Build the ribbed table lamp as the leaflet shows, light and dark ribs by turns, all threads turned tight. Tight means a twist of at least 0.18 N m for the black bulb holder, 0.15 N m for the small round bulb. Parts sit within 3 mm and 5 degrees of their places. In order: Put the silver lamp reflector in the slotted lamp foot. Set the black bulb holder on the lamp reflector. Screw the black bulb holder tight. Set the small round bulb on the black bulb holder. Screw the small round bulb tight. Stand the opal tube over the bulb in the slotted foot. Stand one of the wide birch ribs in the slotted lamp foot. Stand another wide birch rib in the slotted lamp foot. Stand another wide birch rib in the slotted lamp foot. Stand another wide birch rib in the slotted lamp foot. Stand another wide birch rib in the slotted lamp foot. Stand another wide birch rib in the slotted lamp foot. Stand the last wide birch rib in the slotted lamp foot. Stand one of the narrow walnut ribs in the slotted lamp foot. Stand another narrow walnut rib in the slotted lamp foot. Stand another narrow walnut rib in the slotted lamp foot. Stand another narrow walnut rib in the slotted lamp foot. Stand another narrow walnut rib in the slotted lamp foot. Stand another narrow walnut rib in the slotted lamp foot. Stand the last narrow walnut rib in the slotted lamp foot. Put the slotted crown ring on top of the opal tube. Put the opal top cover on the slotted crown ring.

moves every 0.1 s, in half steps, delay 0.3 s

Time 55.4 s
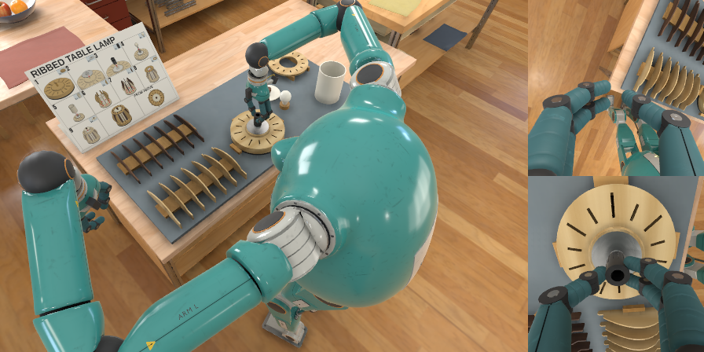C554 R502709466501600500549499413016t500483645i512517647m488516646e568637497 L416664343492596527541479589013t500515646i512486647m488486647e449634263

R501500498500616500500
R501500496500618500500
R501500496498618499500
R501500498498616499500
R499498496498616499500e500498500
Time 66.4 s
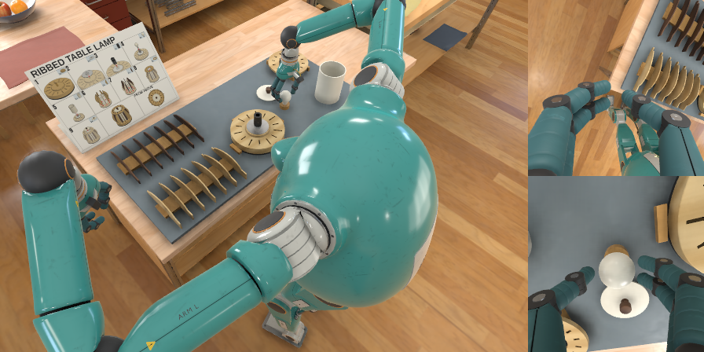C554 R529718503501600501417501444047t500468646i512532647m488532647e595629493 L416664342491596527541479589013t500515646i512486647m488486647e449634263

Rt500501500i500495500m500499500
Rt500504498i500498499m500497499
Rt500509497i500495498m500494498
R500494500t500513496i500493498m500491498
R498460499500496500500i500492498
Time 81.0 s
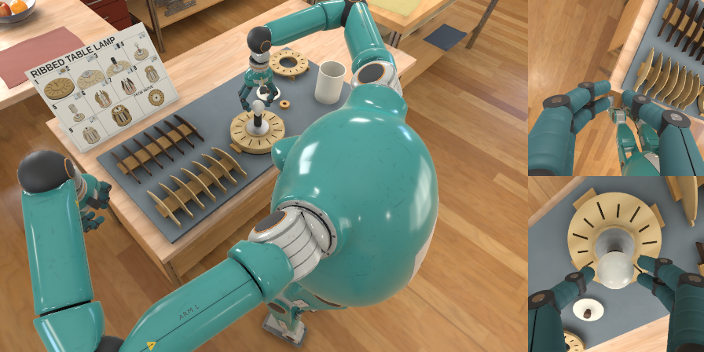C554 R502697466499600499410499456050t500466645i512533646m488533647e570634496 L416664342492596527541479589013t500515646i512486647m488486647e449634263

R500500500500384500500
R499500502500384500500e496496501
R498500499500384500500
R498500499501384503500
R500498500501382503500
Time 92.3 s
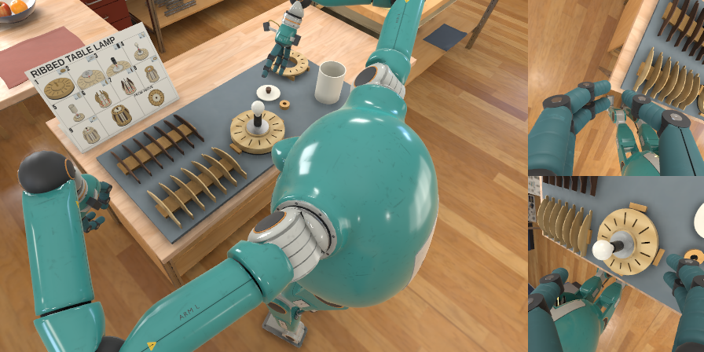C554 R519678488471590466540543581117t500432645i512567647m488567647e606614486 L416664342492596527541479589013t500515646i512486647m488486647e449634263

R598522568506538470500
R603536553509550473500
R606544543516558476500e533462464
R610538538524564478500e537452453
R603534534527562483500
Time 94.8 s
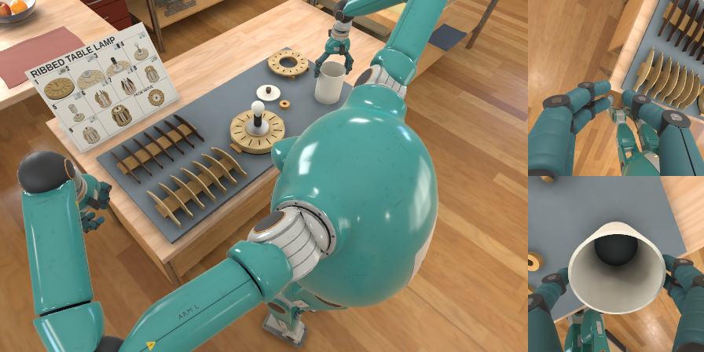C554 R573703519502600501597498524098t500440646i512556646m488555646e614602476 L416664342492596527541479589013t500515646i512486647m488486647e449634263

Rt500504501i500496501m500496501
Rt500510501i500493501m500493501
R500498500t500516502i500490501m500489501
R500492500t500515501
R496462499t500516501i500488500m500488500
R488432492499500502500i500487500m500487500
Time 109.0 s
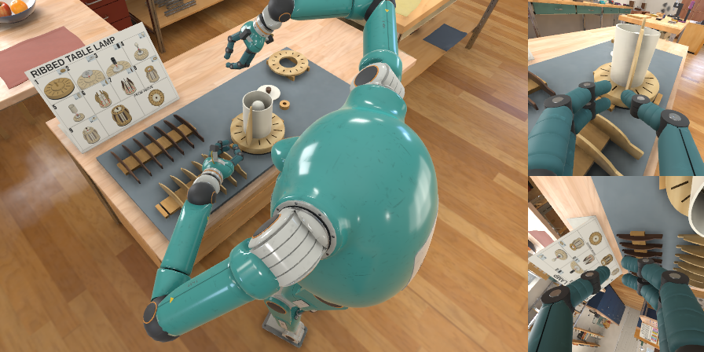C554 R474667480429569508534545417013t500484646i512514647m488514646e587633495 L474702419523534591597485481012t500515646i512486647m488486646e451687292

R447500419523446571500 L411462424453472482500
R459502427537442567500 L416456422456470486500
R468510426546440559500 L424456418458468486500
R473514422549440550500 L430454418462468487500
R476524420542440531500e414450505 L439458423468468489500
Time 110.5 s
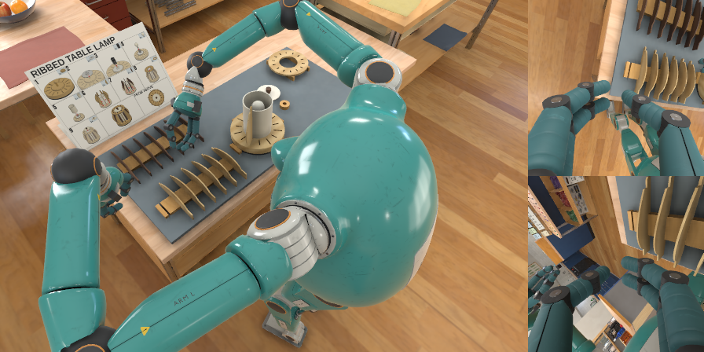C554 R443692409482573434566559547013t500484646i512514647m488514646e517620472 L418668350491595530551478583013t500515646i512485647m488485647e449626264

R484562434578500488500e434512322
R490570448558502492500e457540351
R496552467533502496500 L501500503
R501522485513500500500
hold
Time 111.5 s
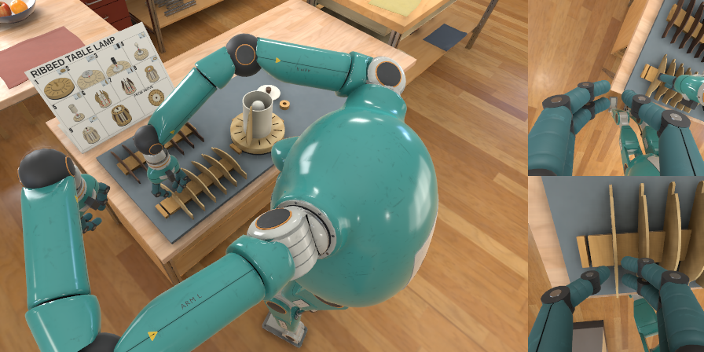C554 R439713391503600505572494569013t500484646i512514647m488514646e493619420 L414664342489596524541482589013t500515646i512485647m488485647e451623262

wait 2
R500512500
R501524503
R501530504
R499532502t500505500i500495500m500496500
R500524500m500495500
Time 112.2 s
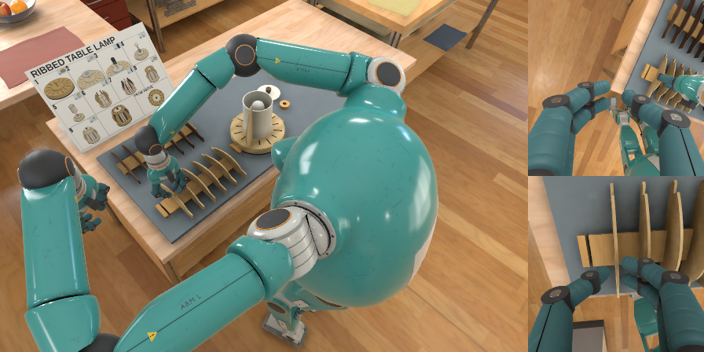C554 R439715391503600504572494569013t500484646i512514647m488514646e493621420 L414664342489596524541482589013t500515646i512485647m488485647e451623262

R500510500t500505500i500494500
R500502500t500505500i500494500m500495500
Rt500505500i500494500m500495500
Rt500501500i500499500m500495500
Rt500503498i500497498m500499499
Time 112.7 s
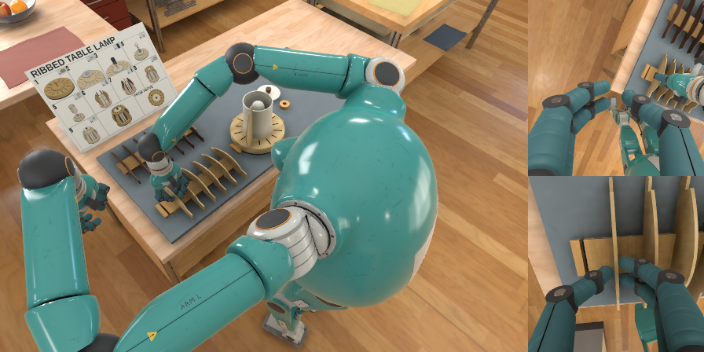C554 R439721392503600505572494569003t500489646i512509647m488510646e492624419 L414664342490596524541482589013t500515646i512485647m488485647e451623262

R500496500t500508496i500493497m500496498
R500464500t500513494i500490495m500493496
R497428509498500499500t500514493i500489495m500490495
R490428549491506508500t500513494 L500498500
R481448590484514516500
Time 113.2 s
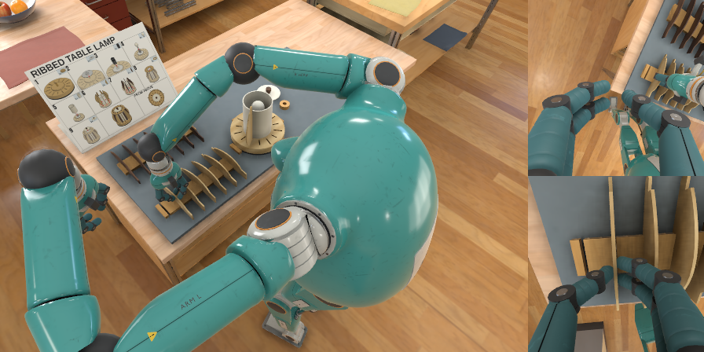C554 R439720392504600505572494569000t500491646i512508647m488508647e493622420 L414664342490596524541482589013t500515646i512485647m488485647e451623262

R479464620480516521500m500491496
R482472631484516524500
R492476632489514526500e555468600
R501476631493512527500e561468590
R507476633499508529500
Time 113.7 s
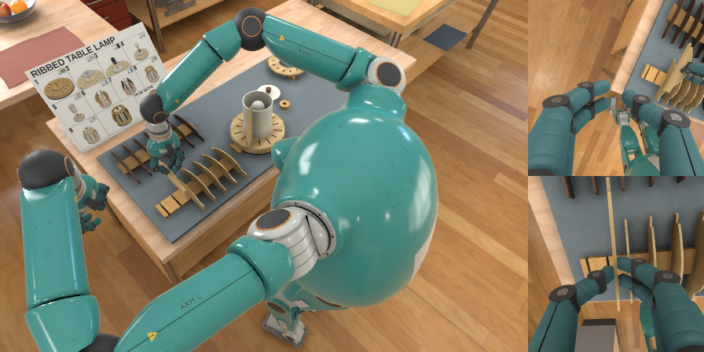C554 R434704416488599492579515560000t500492645i512507647m488508646e501609445 L414664342490596524541482589013t500515646i512485647m488485647e451623262

R512480635505504531500
R517478632510498535500
R522480631511494537500e582490576
R524484630513490544500e597518589
R529490630513484551500e612546596
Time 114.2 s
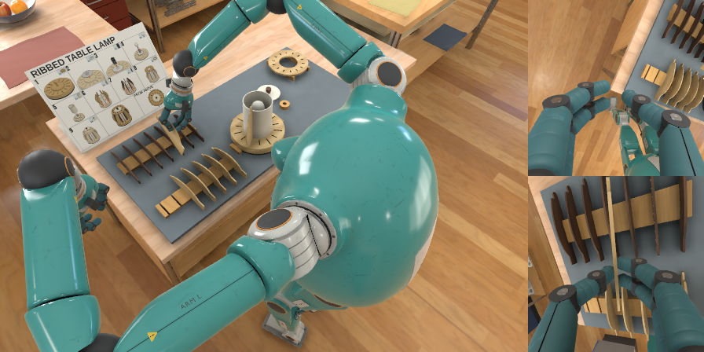C554 R436698449462592493576535555000t500492645i512507647m488508646e520601467 L414664342490596524541482589013t500515646i512485647m488485647e451623262

R535490617515478551500e614554582
R542502602514476547500
R550500592515474549500
R570506595521472551500
R593510596525472551500
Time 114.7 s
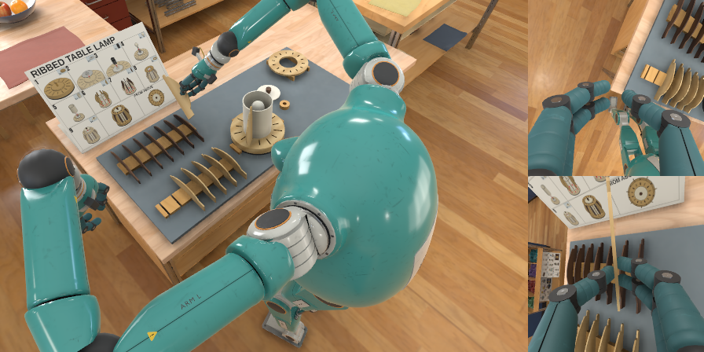C554 R444694483427568495546555570000t500492645i512507647m488508646e549612489 L414664342490596524541482589013t500515646i512485647m488485647e451623262

R608510582528472549500
R618510564529472545500
R625510548529474539500
R627510529529474535500
R632508510529472533500
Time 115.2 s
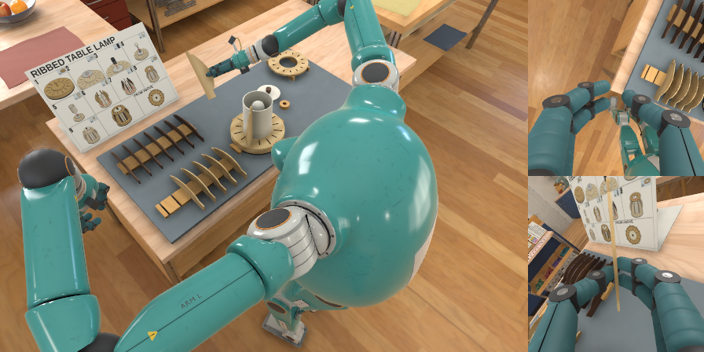C554 R471695508406529482496544590000t500492645i512507647m488508646e577630496 L414664342490596525541482589013t500515646i512485647m488485647e451623262

R632506491525470532500e535514495
R625504472522468528500e529510495
R619504453519464525500e527508494
R614506436512462521500e525508495
R589502428509464518500e518502496
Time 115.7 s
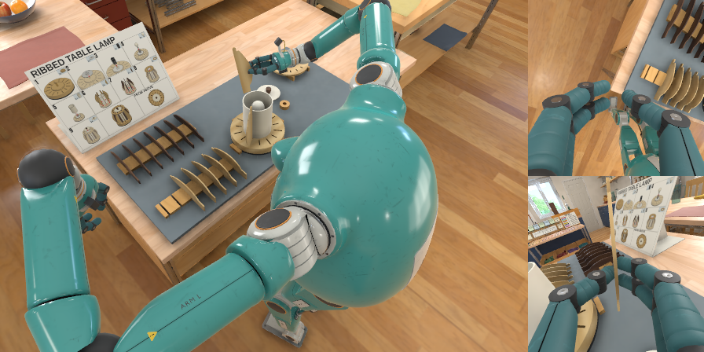C554 R504696509407509464466516593000t500492645i512507647m488508646e590634495 L414664342489596525541482589013t500515646i512485647m488485647e451623262

R543506420504472512500
R501512427501482509500
R476528446
R475530468
R485518487
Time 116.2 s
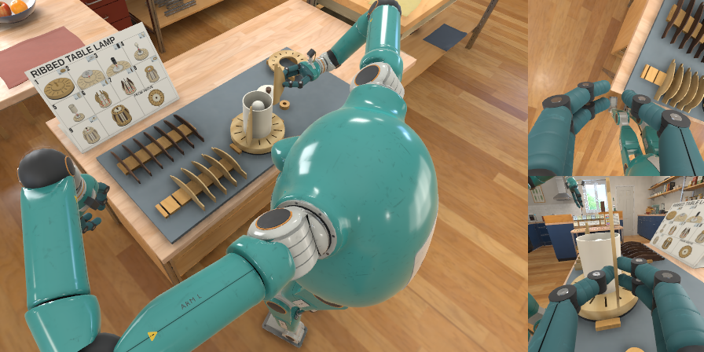C554 R526698490420500439439500580000t500492645i512507647m488508646e594635494 L414664342489596524541482589013t500515646i512485647m488485647e451623262

hold
hold
hold
hold
hold
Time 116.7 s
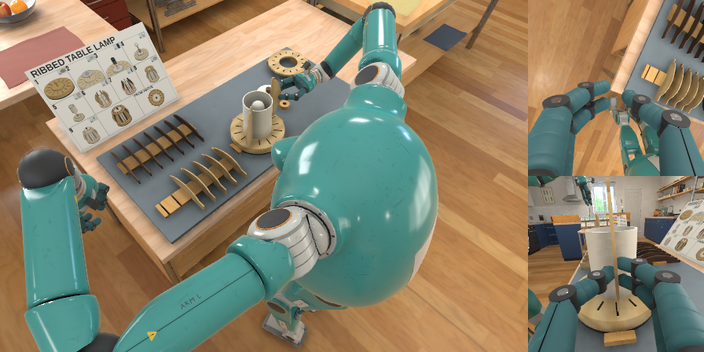C554 R522702484422499438438499578000t500492645i512507647m488508646e592638495 L414664342490596524541482589013t500515646i512485647m488485647e451623262

hold
R499498502
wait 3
R500508500498496499500
R498516499495494496500
R498516499
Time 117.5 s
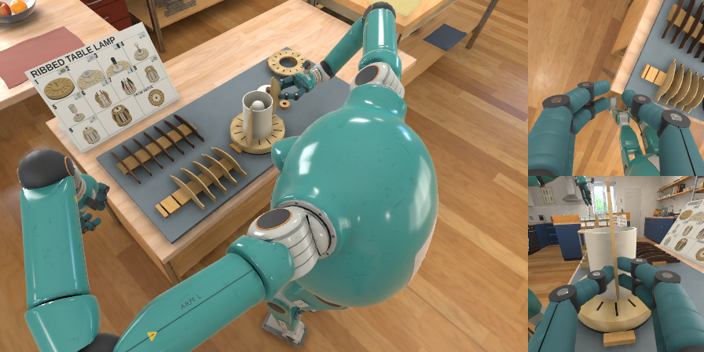C554 R522702485422499438438499578000t500492645i512507647m488508646e592637495 L414664342490596524541482589013t500515646i512485647m488485647e451623262

R500512500
R501508498
R500508500
R500506500
hold
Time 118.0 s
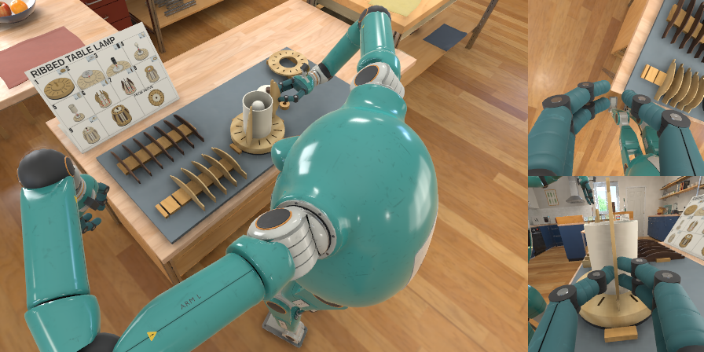C554 R522706484424499435435502576000t500492645i512507647m488508646e589641495 L414664342490596524541482589013t500515646i512485647m488485647e451623262

hold
hold
R500518500
R500532500t500509496i500492497m500493497
R500524500t500503499i500497499m500497499
Rt500499500i500501500m500501500
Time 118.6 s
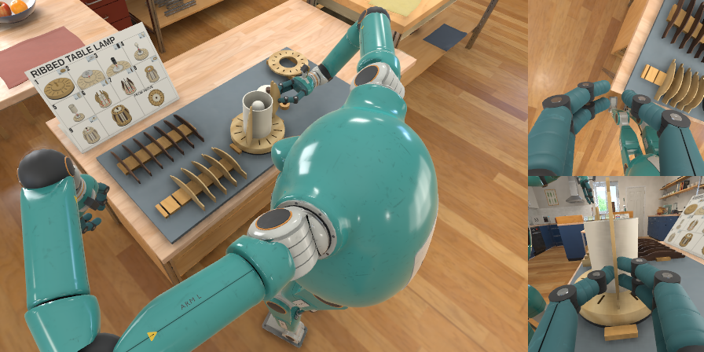C554 R522708484424499436436502576000t500492645i512507647m488508646e588643495 L414664342489596524541482589013t500515646i512485647m488485647e451623262

R503502503500500500500t500498500i500502500m500502500
R510500509t500497500i500503500m500503500
R529492533t500496500i500504500m500504500
R539482555498502499500i500504500
R493480565496510492500t500497500i500504500m500503500e491496503
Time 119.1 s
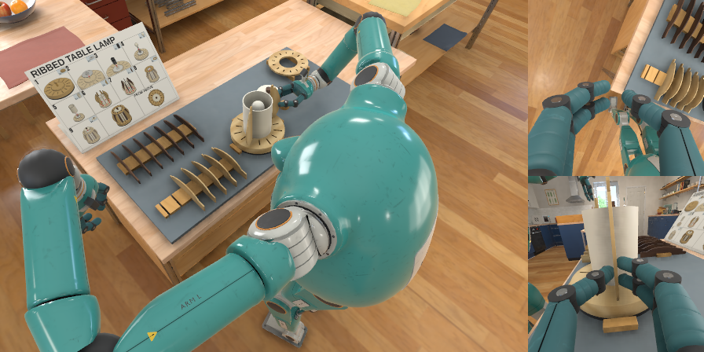C554 R523711485424499435435502576003t500489646i512509647m488510646e587646495 L414664342490596524541482589013t500515646i512485647m488485647e451623262

R432484566494516487500m500502500e466498506
R394486560490520484500
R384486552492522480500t500499500
R381484541492522479500
R379484529495522477500
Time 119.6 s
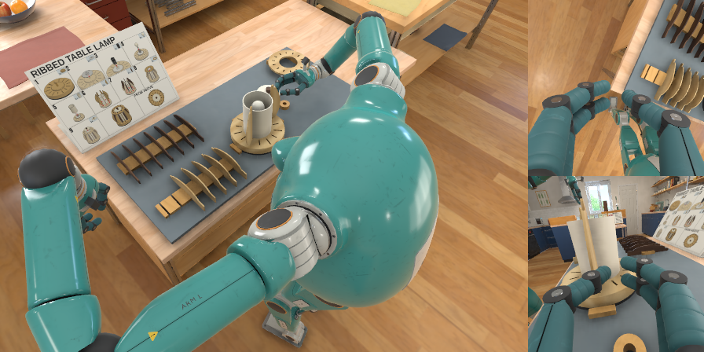C554 R518707501419502442442509581011t500485646i512514647m488514646e583645496 L414664342490596524541482589013t500515646i512485647m488485647e451623262

R375484516496522473500
R374482500497524472500
R375482484500524468500e456450498
R377482470501524466500e449446496
R382480455499526466500
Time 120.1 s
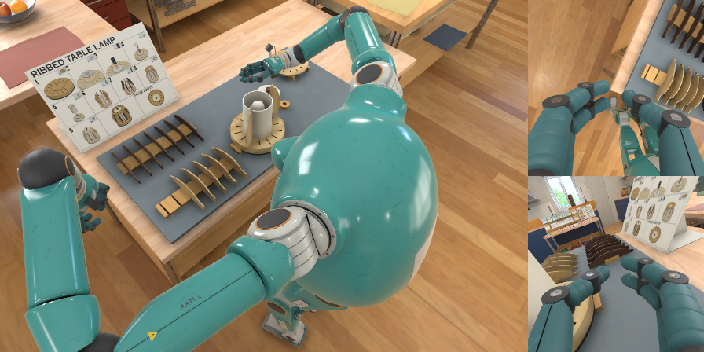C554 R480703509410520461466526590012t500484646i512514647m488514647e572639497 L414664342490596524541482589013t500515646i512485647m488485647e451623262

R390484438497528463500
R400480421496532461500
R415488407493534458500
R432498393490538454500
R450504384490540453500
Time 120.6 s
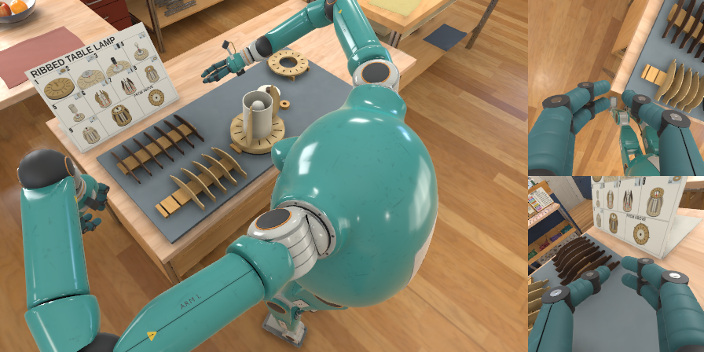C554 R448698496414549482500535594013t500484646i512514647m488514647e556625494 L414664342489596524541482589013t500515646i512485647m488485647e451623262

R470514381490538453500e395446434
R486520377492536453500e393452423
R499524375494532454500e400468419
R508528374496528454500e409486417
R509520377497524459500e420496417
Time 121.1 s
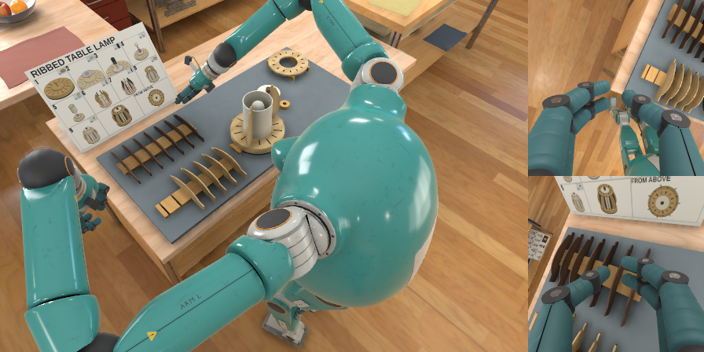C554 R437700468437577500543535583013t500484646i512514647m488514647e529610478 L414664342489596524541482589013t500515646i512485647m488485647e451623262

R516522375499518460500
R519518373498510461500
R520512376497506465500
R524508377496500467500
R525508380496496467500
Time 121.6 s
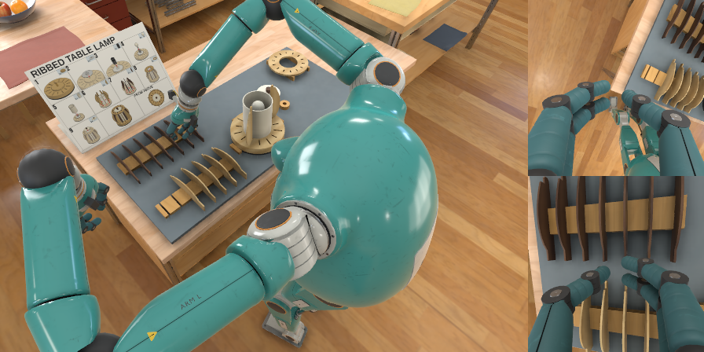C554 R440707433474596508571514569013t500484646i512514647m488514647e507610456 L414664342490596524541482589013t500515646i512485647m488485647e451623262

R520522401496496473500
R514534431497496482500
R507526465499498491500
R503508491499500497500
hold
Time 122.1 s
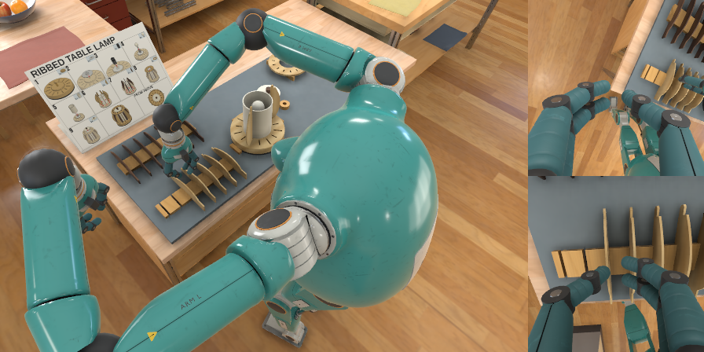C554 R446713401503600505571494570013t500484646i512514647m488514647e496620438 L414664342490596524541482589013t500515646i512485647m488485647e451623262

hold
R497514501
R497526501499502502500
R499530502
R499526502t500505500i500495500m500496500
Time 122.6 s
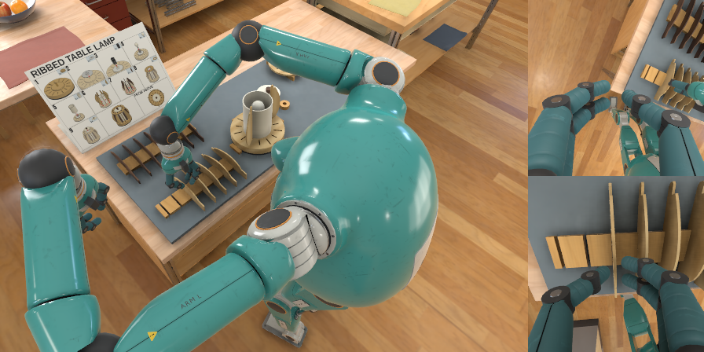C554 R447715399505600504571494570013t500484646i512514647m488514647e496621437 L414664342489596524541482589013t500515646i512485647m488485647e451623262

R500518500i500494500m500495500
R500510500t500506500i500494500
R500504500t500506500i500494500m500495500
Rt500505500i500494499m500495500
Rt500500499i500499499m500495500
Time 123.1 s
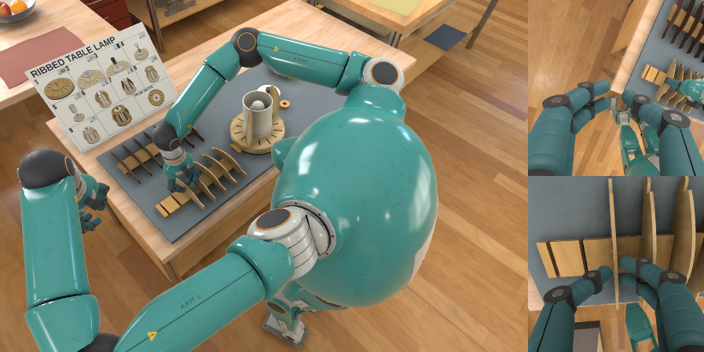C554 R447721400504600504572495569005t500488646i512510647m488511647e495625436 L414664342490596524541482589013t500515646i512485647m488485647e451623262

Rt500504498i500495498m500498499
R500496500t500509495i500492496m500495497
R500464500t500515493i500489495m500492495
R498430506499498504500e513444511
R495416534496488518500m500491496e532424544
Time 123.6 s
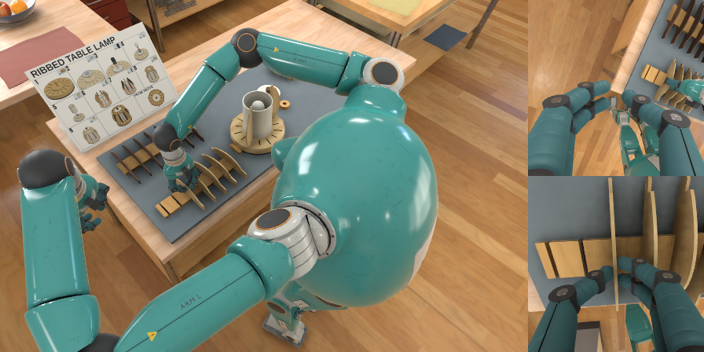C554 R447721400504600504572494569000t500490646i512508647m488508647e495625437 L414664342490596524541482589013t500515646i512485647m488485647e451623262

R495420568493476534500
R498422590489462547500
R502424602485452558500
R505426605486446567500
R511430607489446570500
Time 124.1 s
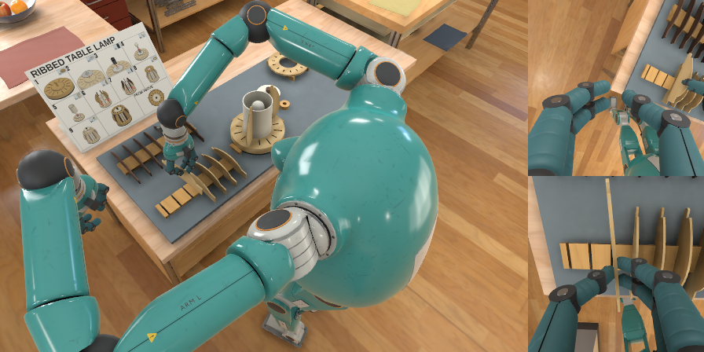C554 R445702410485599500562510578000t500492645i512507647m488508646e508606454 L414664342490596525541482589013t500515646i512485647m488485647e451623262

R517432607494450576500
R523434609499454580500
R529432602503462581500
R533428599503470579500
R533426597505474573500
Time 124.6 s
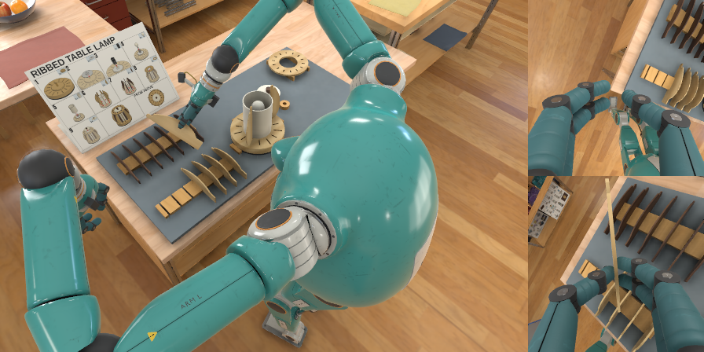C554 R447681438433568471499538593000t500492645i512507647m488508646e548607487 L414664342490596525541482589013t500515646i512485647m488485647e451623262

R534420595507478570500
R538422595507478563500
R543432588508478553500
R529460554505486531500
R509486518
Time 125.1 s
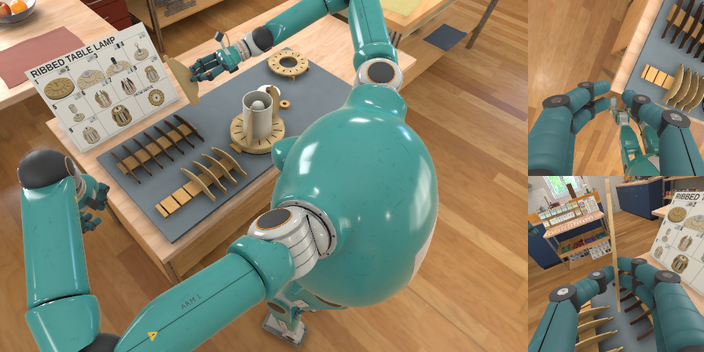C554 R457660464413515452454514588000t500492645i512507647m488508646e575617494 L414664342490596525541482589013t500515646i512485647m488485647e451623262

R497496501499500502500
hold
hold
hold
B499501497
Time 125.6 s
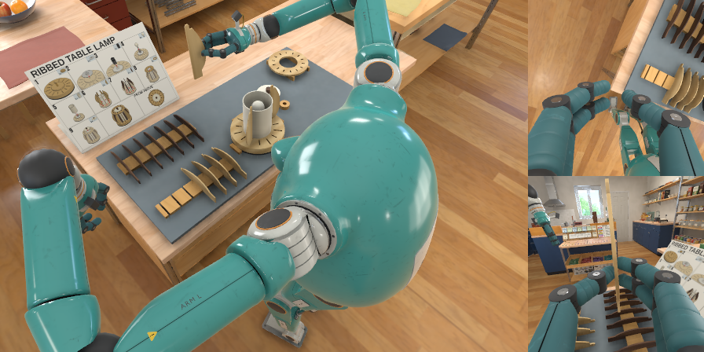C554 R463652473416500445445501584000t500492645i512507647m488508646e577618494 L414664342490596524541482589013t500515646i512485647m488485647e451623262

B498504490
B497509479
B495515467
R499500498 B494519456
B493523447
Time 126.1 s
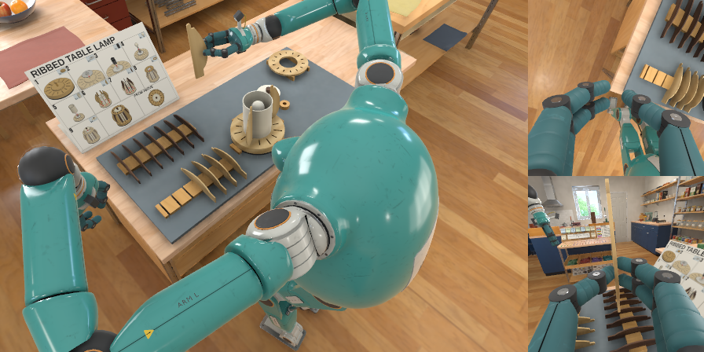C554 R467652474414500449449501586000t500492645i512507647m488508646e581618491 L413664346491596525545482587013t500515646i512485647m488485647e448623263

B492526439
B491528433
B491530429
B491532425
B490533423
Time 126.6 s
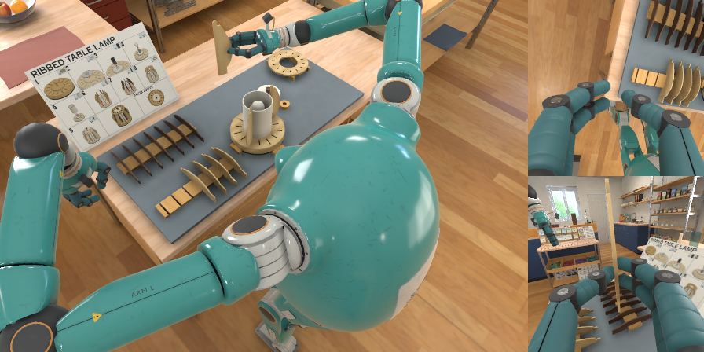C554 R488652476405500467467501595000t500492645i512507647m488508646e604618469 L409664361496596526562482577013t500515646i512485647m488485647e426623274

B490533424
B491532426
B491530430
B491528435
B492525443
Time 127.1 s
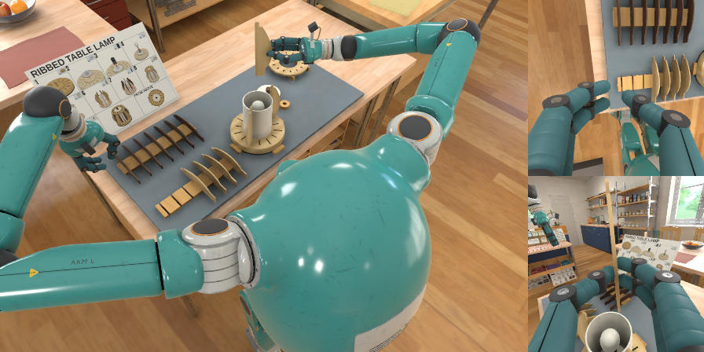C554 R518652471400500496496501600000t500492645i512507647m488508646e627618431 L409664383503596526581482556013t500515646i512485647m488485647e400623296

B494521451
B495516460
B496512470
B497508482
B499503493
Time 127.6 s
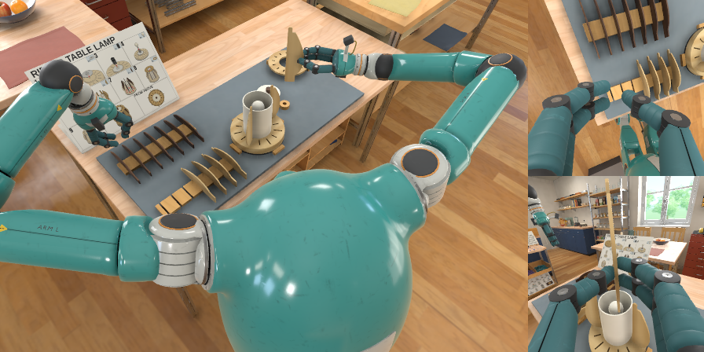C554 R538652462401500517517501599000t500492645i512507647m488508646e636618401 L413664399509596525591482537013t500515646i512485647m488485647e386623316

hold
hold
hold
hold
hold
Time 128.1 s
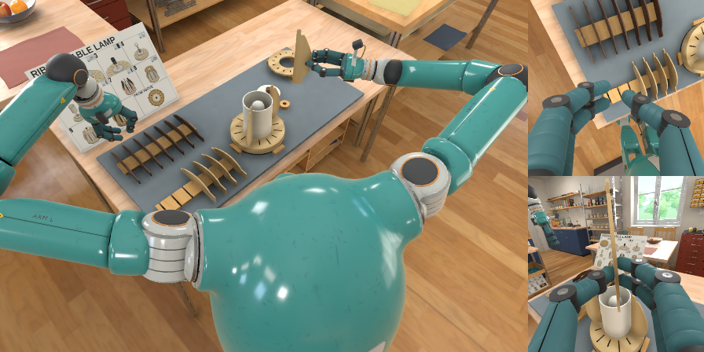C554 R541652461402500520520501598000t500492645i512507647m488508646e637618396 L414664402510596525592482534013t500515646i512485647m488485647e384623319

hold
hold
E502500
E518500
E547499
E580497
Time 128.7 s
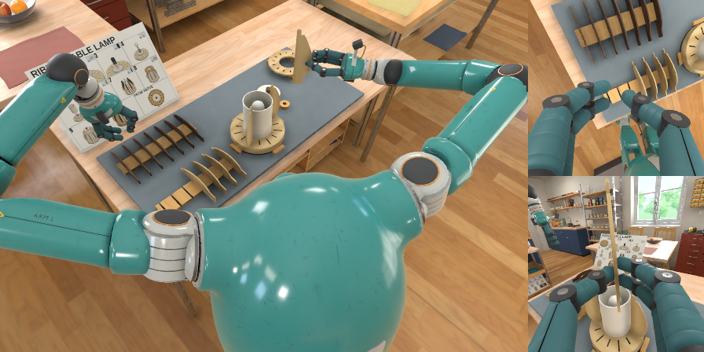C554 R541652461402500520520501598000t500492645i512507647m488508646e637618396 L414664402510596525592482534013t500515646i512485647m488485647e384623319

E603496
Ri500490496m500490495 E609496
E596497
E565498
hold
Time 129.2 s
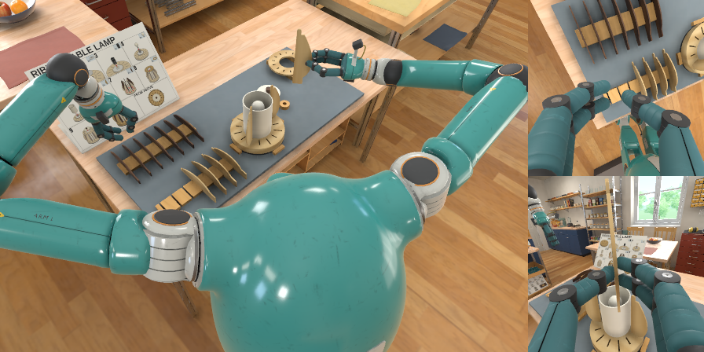C554 R541652461402500520520501598000t500492645i512507647m488508646e637618396 L414664402510596525592482534013t500515646i512485647m488485647e384623319

hold
hold
hold
hold
hold
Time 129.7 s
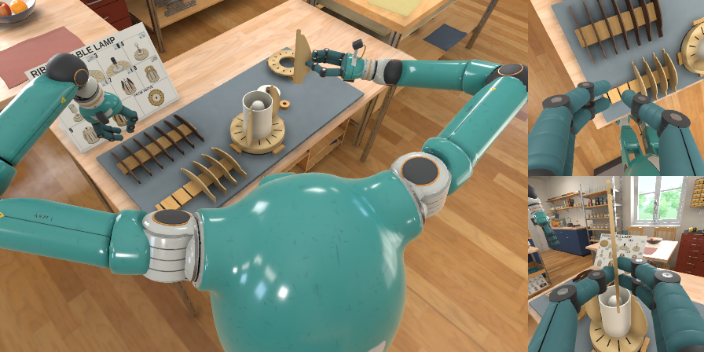C554 R541652461402500520520501598000t500492645i512507647m488508646e637618396 L414664402510596525592482534013t500515646i512485647m488485647e384623319

R506520509495520491500
R513542519493540484500
R515550519491546482500
R514556515485540481500
R511562504475528481500
R509566497466520486500
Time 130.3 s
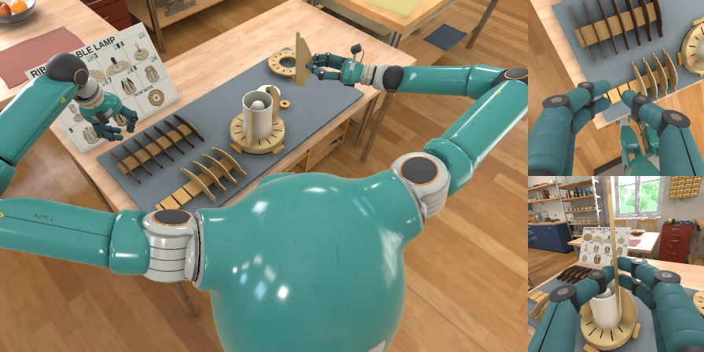C554 R543659465410510542543503590000t500492645i512508647m488508646e641620392 L414664402510596525592482534013t500515646i512485647m488485647e384623319

R507566497462518487500
R511584498478508496500
R518610499506498509500
R511602498525484521500
R492564490534466526500e466562543
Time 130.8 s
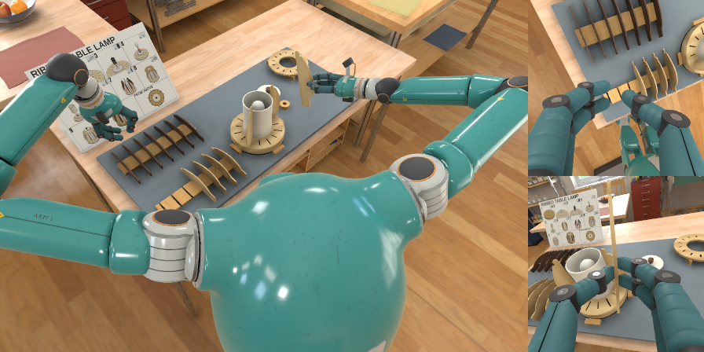C554 R546679465421533552560518578000t500492645i512508647m488508646e642625392 L414664402510596525592482534013t500515646i512485647m488485647e384623319

R477536482538454525500e453558549
R452526481529458519500e445556549
R427524487516466513500
R427524497507478507500
R449530503
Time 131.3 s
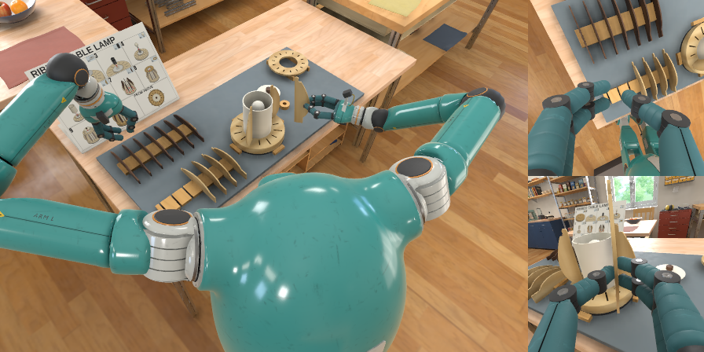C554 R542696462405503530531503595000t500492645i512508647m488508646e632642404 L414664402510596525592482534013t500515646i512485647m488485647e384623319

R473524503
R490510500
hold
hold
R500508502502500502500
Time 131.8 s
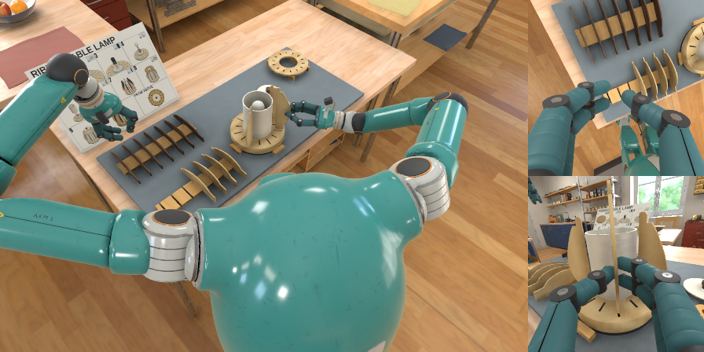C554 R530702461402499521521501598000t500492645i512508647m488508646e622650410 L414664402510596525592482534013t500515646i512485647m488485647e384623319

R500514502501500504500
R500514502501500504500
R500510502
R500510500
R500510500
